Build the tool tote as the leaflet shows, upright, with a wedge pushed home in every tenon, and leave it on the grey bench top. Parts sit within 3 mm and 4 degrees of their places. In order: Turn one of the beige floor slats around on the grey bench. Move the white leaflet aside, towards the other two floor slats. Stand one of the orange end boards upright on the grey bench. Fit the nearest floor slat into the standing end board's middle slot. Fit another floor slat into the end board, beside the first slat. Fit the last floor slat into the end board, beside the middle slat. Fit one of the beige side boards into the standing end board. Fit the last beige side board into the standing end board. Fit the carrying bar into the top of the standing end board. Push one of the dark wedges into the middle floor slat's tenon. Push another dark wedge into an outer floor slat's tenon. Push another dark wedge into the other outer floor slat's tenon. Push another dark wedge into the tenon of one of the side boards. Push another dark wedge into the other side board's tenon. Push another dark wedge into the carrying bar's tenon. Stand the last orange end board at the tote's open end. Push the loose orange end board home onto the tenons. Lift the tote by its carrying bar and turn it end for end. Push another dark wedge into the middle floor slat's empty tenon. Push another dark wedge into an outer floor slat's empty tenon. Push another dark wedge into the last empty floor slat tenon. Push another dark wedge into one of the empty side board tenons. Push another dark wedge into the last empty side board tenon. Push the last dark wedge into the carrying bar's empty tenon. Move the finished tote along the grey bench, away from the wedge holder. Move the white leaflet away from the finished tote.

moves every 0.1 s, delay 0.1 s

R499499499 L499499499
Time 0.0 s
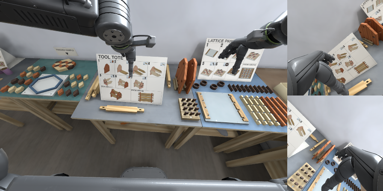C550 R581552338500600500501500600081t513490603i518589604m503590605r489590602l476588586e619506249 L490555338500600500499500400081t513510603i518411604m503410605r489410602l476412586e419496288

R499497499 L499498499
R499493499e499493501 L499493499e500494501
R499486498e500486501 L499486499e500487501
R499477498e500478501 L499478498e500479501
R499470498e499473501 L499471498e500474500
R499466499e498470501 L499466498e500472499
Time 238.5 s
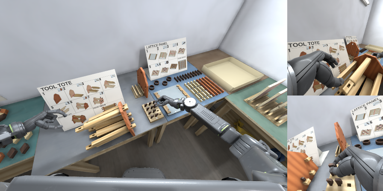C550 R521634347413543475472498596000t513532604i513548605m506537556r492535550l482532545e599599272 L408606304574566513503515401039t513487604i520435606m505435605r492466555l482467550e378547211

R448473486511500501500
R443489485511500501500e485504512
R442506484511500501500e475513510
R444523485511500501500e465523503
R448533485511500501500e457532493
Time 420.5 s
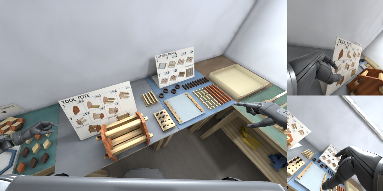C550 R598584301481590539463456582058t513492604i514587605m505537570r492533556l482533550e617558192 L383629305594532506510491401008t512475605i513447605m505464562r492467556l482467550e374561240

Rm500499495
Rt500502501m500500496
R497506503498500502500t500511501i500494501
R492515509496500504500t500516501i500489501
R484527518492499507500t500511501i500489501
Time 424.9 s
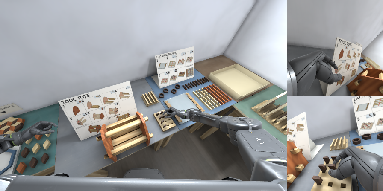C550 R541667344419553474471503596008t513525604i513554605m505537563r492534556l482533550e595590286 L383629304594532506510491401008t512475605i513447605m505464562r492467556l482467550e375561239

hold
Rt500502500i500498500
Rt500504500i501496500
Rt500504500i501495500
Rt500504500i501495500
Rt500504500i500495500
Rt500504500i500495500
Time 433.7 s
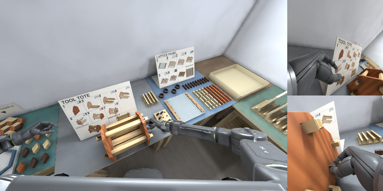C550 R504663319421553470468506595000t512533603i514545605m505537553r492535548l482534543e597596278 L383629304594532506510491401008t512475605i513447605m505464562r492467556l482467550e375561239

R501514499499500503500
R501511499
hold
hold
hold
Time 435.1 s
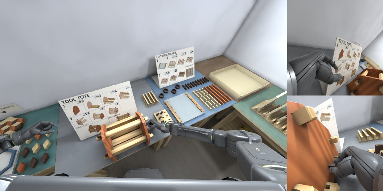C550 R505667320420551469468506594000t513530604i514547606m505537553r492535548l482534543e595599277 L383629304594532506510491401008t512475605i513447605m505464562r492467556l482467550e375561240

Rt500498500i500502500
Rt500494500i500506499m500500502r500499502l500499502
Rt500495500m500499506r500499505l501498503
Ri499504500m500500504l500499504
Rm500500502
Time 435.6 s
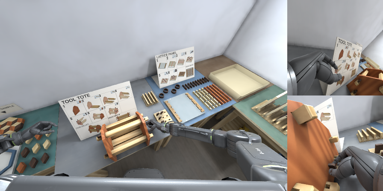C550 R505667320420551469468506594006t513526604i514552605m506537555r492534550l482533545e595599277 L383629304594532506510491401008t512475605i513447605m505464562r492467556l482467550e375561240

R504496500m500500502r500500502
R511489503r500500502l501499502
R518483507
R525479513m500500502r500500502l500500501
R531477519501500500500l500500501
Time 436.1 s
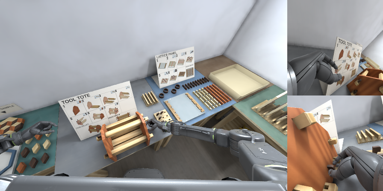C550 R507665321420551469468506595008t513524604i513554605m506537559r492534554l482532549e597597277 L383629304594532506510491401008t512475605i513447605m505464562r492467556l482467550e375561239

R536475527501501500500m500500502
R541475533501501500500m500500502
R545476538501501500500
R549483542501501500500
R552493545502501499500
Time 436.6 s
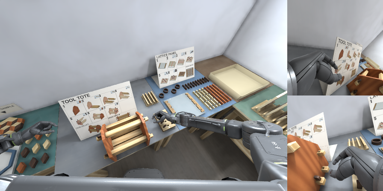C550 R523655333419552471469505595008t513524604i513554605m506536562r492534555l482532550e604584283 L383629304594532506510491401008t512475605i513447605m505464562r492467556l482467550e375561239

R553505546502502499500
R553515546
R541521538
R523525525501501499500
R507521512
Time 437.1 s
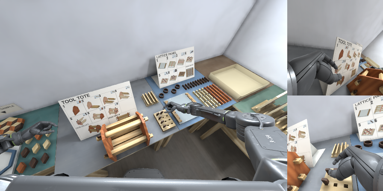C550 R542658352419552473470504595008t513524604i513554605m506536562r492534555l482532550e594587289 L383629304594532506510491401008t512475605i513447605m505464562r492467556l482467550e374561239

R499514504
hold
hold
hold
hold
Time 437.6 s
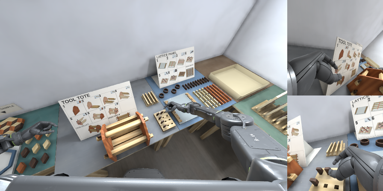C550 R543663354419553474471503596008t513524604i513554605m506536562r492534555l482532550e590590290 L383629304594532506510491401008t512475605i513447605m505464562r492467556l482467550e375561239

hold
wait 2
R495504496
R490509495
R486512494500500501500
R486511494
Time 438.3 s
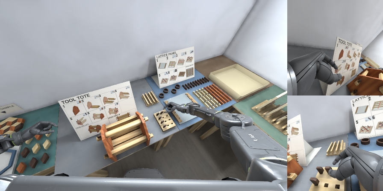C550 R541664353420553474471503596008t513524604i513554605m506536562r492534555l482532550e589591290 L383629304594532506510491401008t512475605i513447605m505464562r492467556l482467550e375561239

R490508495
hold
R499501498
hold
hold
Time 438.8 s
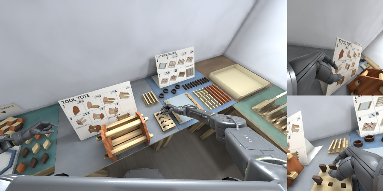C550 R537667352419553474471503596008t513524604i513554605m506536562r492534555l482532550e586593289 L383629304594532506510491401008t512475605i513447605m505464562r492467556l482467550e375561239

Rt500504500i501495500
hold
hold
Rt500503500i500495500
Ri500496500
Rt500503501i501495500
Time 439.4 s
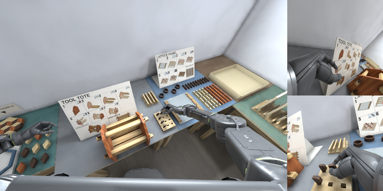C550 R537667352419553474471503596002t513528604i514548605m506536562r492534555l482532550e586593289 L383629304594532506510491401008t512475605i513447605m505464562r492467556l482467550e375561239

Rt500500501
Rt500504499i501495498l500501500
Rt501508496i501491496m500500497r500500498l501501498
Rt501511496i501491496
Rt501511496i501490496r500500497
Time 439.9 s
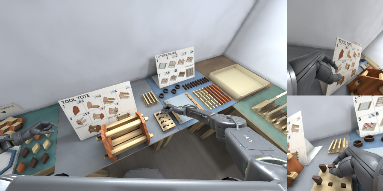C550 R537667352419553474471503596000t513529604i514545605m506537562r492534555l482533549e586593289 L383629304594532506510491401008t512475605i513447605m505464562r492467556l482467550e375561239

Rm500500497l500500498
Rr500500498l500500498
Rm500500497r500500498l500500498
hold
Rt502510497i502490497m500500497r500500498l500500498
Rl501499500
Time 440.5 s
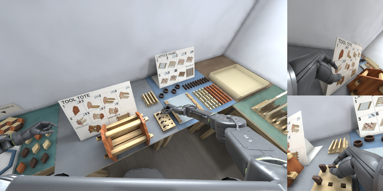C550 R537667352419553474471503596000t512530604i514545605m506537556r492534551l482533546e586593289 L383629304594532506510491401008t512475605i513447605m505464562r492467556l482467550e375561239

Rl501499500
hold
hold
hold
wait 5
R501492499
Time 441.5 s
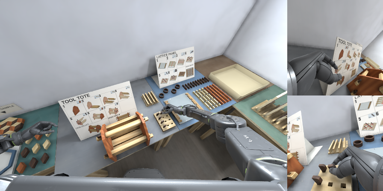C550 R537667352419553474471503596000t513530604i515545606m506537554r492534550l483532545e586593289 L383629304594532506510491401008t512475605i513447605m505464562r492467556l482467550e375561239

R500484499
R498477500
R493476502501500501500
R485480506503500501500
R475485510505500502500
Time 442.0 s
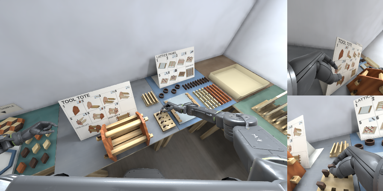C550 R536661353419553474471503596000t513530604i515545606m506537554r492534550l483532545e591589290 L383629304594532506510491401008t512475605i513447605m505464562r492467556l482467550e375561239

R466489514507500503500
R458492512508500503500
R453494499509500504500
R452496482510499504500
R460498462510499505500
